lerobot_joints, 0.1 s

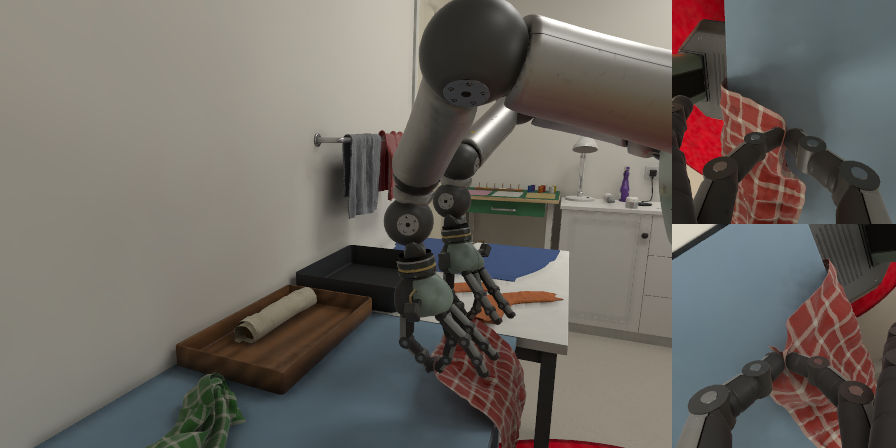R joints 107 21 -121 106 -58 20 19, 448 -72 85, -19 8 -98, -89 41 20, 0, tips 0 -8 145, 23 87 141, 0 8 146, -23 87 142. L joints 110 31 -126 109 -62 20 -14, 451 171 87, -20 -3 -98, 98 4 -20, 0, tips 0 9 146, 23 -78 145, 0 -6 148, -23 -89 140. Torso joints 696. Camera 283 869 448, 43 -88 -19, -90 -44 0
{"right_j1.pos": 107.2, "right_j2.pos": 20.7, "right_j3.pos": -121.4, "right_j4.pos": 106.2, "right_j5.pos": -58.2, "right_j6.pos": 19.7, "right_j7.pos": 18.5, "right_grip.pos": 0, "right_thumb_x.pos": 0.0, "right_thumb_y.pos": -8.4, "right_thumb_z.pos": 145.1, "right_index_x.pos": 23.0, "right_index_y.pos": 86.9, "right_index_z.pos": 141.4, "right_middle_x.pos": 0.0, "right_middle_y.pos": 8.4, "right_middle_z.pos": 146.4, "right_ring_x.pos": -23.0, "right_ring_y.pos": 86.6, "right_ring_z.pos": 141.6, "left_j1.pos": 110.1, "left_j2.pos": 31.3, "left_j3.pos": -126.2, "left_j4.pos": 108.8, "left_j5.pos": -62.2, "left_j6.pos": 20.0, "left_j7.pos": -13.9, "left_grip.pos": 0, "left_thumb_x.pos": 0.0, "left_thumb_y.pos": 9.1, "left_thumb_z.pos": 145.5, "left_index_x.pos": 23.0, "left_index_y.pos": -78.1, "left_index_z.pos": 145.2, "left_middle_x.pos": 0.0, "left_middle_y.pos": -5.5, "left_middle_z.pos": 148.3, "left_ring_x.pos": -23.0, "left_ring_y.pos": -89.1, "left_ring_z.pos": 140.0, "t1.pos": 696.2}

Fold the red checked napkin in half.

{"right_j1.pos": 104.9, "right_j2.pos": 18.0, "right_j3.pos": -122.8, "right_j4.pos": 97.9, "right_j5.pos": -57.7, "right_j6.pos": 20.8, "right_j7.pos": 14.2, "right_grip.pos": 0, "right_thumb_x.pos": 0.0, "right_thumb_y.pos": 2.9, "right_thumb_z.pos": 140.0, "right_index_x.pos": 23.0, "right_index_y.pos": 89.2, "right_index_z.pos": 140.0, "right_middle_x.pos": 0.0, "right_middle_y.pos": -9.0, "right_middle_z.pos": 138.3, "right_ring_x.pos": -23.0, "right_ring_y.pos": 89.1, "right_ring_z.pos": 139.6, "left_j1.pos": 107.5, "left_j2.pos": 27.9, "left_j3.pos": -127.2, "left_j4.pos": 100.8, "left_j5.pos": -61.5, "left_j6.pos": 19.9, "left_j7.pos": -17.7, "left_grip.pos": 0, "left_thumb_x.pos": 0.0, "left_thumb_y.pos": -3.7, "left_thumb_z.pos": 139.5, "left_index_x.pos": 23.0, "left_index_y.pos": -78.0, "left_index_z.pos": 145.2, "left_middle_x.pos": 0.0, "left_middle_y.pos": 16.6, "left_middle_z.pos": 136.7, "left_ring_x.pos": -23.0, "left_ring_y.pos": -90.0, "left_ring_z.pos": 139.5, "t1.pos": 696.2}
